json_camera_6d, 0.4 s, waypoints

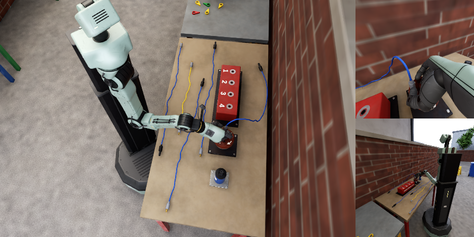R 257 58 1485, 55 -8 83, 68 62 -39, 15, tips 22 32 129, 23 80 130, 8 53 89, -14 48 79. Base. Camera 2345, -6 -48 -88
{"arm": {"position": [0.257, 0.058, 1.485], "rotation": [0.485, -0.777, -0.400, 0.680, 0.623, -0.386], "gripper": 0.015, "thumb": [0.022, 0.032, 0.129], "index": [0.023, 0.080, 0.130], "middle": [0.008, 0.053, 0.089], "ring": [-0.014, 0.048, 0.079]}, "base": [0.000, 0.000, 0.000]}

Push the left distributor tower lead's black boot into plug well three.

{"arm": {"position": [0.262, 0.027, 1.353], "rotation": [0.485, -0.778, -0.399, 0.681, 0.623, -0.386], "gripper": 0.015, "thumb": [0.022, 0.032, 0.128], "index": [0.023, 0.080, 0.130], "middle": [0.008, 0.053, 0.089], "ring": [-0.014, 0.048, 0.080]}, "base": [0.000, 0.000, 0.000]}
